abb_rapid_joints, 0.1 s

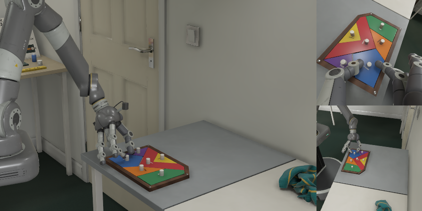R joints -53 25 -24 129 143 -45 43, 495 66 48, 32 -53 -79, -77 -63 12, 31, tips 0 -28 176, 30 111 168, 0 27 178, -30 112 167. Torso joints 652. Camera -61 -1603 812, 36 88 -32, 93 -38 0
MoveAbsJ [-52.9,25.4,-23.8,129.0,142.6,-45.0,43.1], vmax, fine, tool0;
g_MoveTo 31.3;
Set_thumb [0.0,-27.9,175.8];
Set_index [30.3,110.9,167.6];
Set_middle [0.0,26.6,177.8];
Set_ring [-30.3,111.8,166.8];
Set_torso [651.8];

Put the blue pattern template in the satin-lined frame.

MoveAbsJ [-53.2,21.5,-23.3,128.9,145.3,-49.3,41.6], vmax, fine, tool0;
g_MoveTo 31.4;
Set_thumb [0.0,-28.4,175.8];
Set_index [30.3,123.9,157.6];
Set_middle [0.0,26.9,178.2];
Set_ring [-30.3,122.8,157.8];
